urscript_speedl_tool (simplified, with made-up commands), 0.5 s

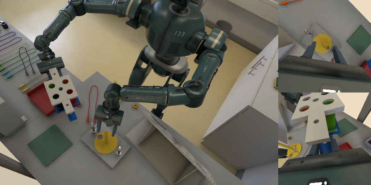R -281 758 500, 43 50 -75, -87 0 -50, 32. L -36 781 286, -10 91 -40, -98 -1 22, 56. Base. Camera 941, 12 83 54, 99 -14 0

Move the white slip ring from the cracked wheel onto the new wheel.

right: speedl(in_tool([0.000, 0.000, 0.000, 0.00, 0.00, 0.00]), a=5)
right: rq_move(255)
left: speedl(in_tool([-0.172, 0.014, -0.124, -0.22, 0.13, 0.35]), a=5)
left: rq_move(124)
set_base([0.000, 0.000, 0.000])
